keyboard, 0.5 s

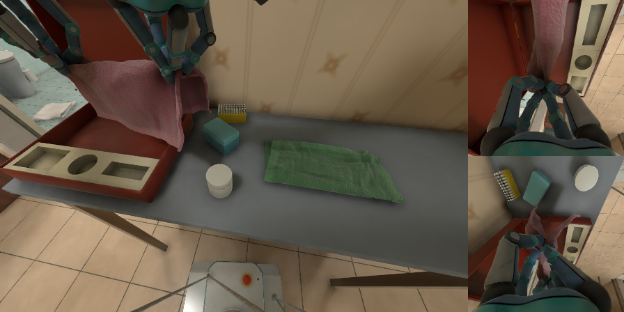R -77 84 215, -18 95 27, -83 0 -55, 7, tips 0 -14 118, -7 0 122, 0 6 128, -20 0 120. L -253 85 249, -7 96 26, 56 25 -79, 7, tips 0 6 125, 13 0 118, 0 -15 119, 0 0 125. Base. Head 2 50. Camera 1074, 0 77 64, 100 0 0

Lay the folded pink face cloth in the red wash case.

R> a80 f10 w66 i5 e1 j5 x7 L> a80 f9 w67 i5 e1 j2 x7
